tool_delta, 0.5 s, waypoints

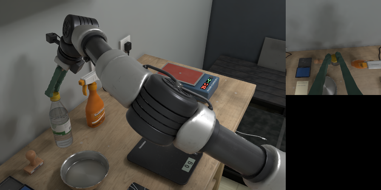R -281 509 744, -48 85 22, 39 -1 92, 15. Camera 1623, 0 58 82, 100 -1 0

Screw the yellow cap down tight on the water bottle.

R488500527466496557500
